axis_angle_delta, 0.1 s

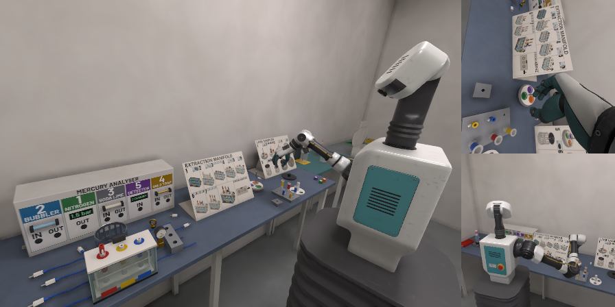R 504 -466 226, 19 -23 -95, 72 69 -3, 22, tips 15 28 125, 23 65 126, 6 66 125, -10 40 66, -21 39 60. Base. Camera -5 655 685, 59 -74 -33, -76 -64 7

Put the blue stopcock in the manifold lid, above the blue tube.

position: -0.5 -0.7 -1.3; rotation: -0.08 -0.39 0.92 1.6; gripper: 2.2; thumb: 0.0 0.1 0.0; index: 0.0 0.0 0.0; middle: 0.0 0.0 0.0; ring: 0.0 0.0 0.0; little: 0.0 0.0 0.0
base: 0.0 0.0 0.0
